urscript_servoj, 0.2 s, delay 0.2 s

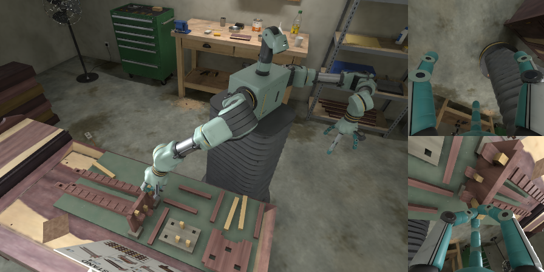R joints 132 39 95 112 -114 -34 32, 9 -667 189, -34 -16 -93, -85 -37 37, 4, tips 0 -5 144, 12 4 146, -12 5 146. L joints 95 33 -85 114 -123 118 -48, 436 121 229, 0 0 -100, 0 -100 0, 142, tips 0 82 147, 71 -41 147, -71 -41 147. Torso joints 332. Base. Camera 535 -906 969, -52 53 -67, 70 72 3
servoj([2.3018, 0.6821, 1.6582, 1.9581, -1.9945, -0.5912, 0.5564]) # right
rq_move(248) # right
set_thumb([0.000, -0.005, 0.144]) # right
set_index([0.012, 0.004, 0.146]) # right
set_middle([-0.012, 0.005, 0.146]) # right
servoj([1.6585, 0.5766, -1.4802, 1.9885, -2.1383, 2.0511, -0.8383]) # left
rq_move(0) # left
set_thumb([0.000, 0.082, 0.147]) # left
set_index([0.071, -0.041, 0.147]) # left
set_middle([-0.071, -0.041, 0.147]) # left
set_torso([0.332])
set_base([0.000, 0.000, 0.0000])

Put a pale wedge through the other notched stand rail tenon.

servoj([2.3067, 0.6940, 1.6738, 1.9562, -2.0032, -0.5662, 0.5549]) # right
rq_move(255) # right
set_thumb([0.000, -0.001, 0.142]) # right
set_index([0.001, 0.001, 0.140]) # right
set_middle([-0.001, 0.000, 0.140]) # right
servoj([1.6551, 0.5772, -1.4814, 1.9895, -2.1406, 2.0486, -0.8368]) # left
set_torso([0.333])
set_base([0.000, 0.000, -0.0004])
